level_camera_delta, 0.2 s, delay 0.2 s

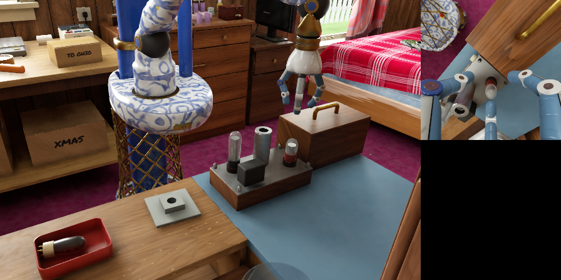R 240 365 867, -1 100 0, 69 0 -72, 57, tips 0 -36 147, 32 18 147, -32 18 147. Base. Camera 563, 1 48 88, 100 -1 0

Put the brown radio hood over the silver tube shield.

R577493550500520499499t500500500i500500500m500500499
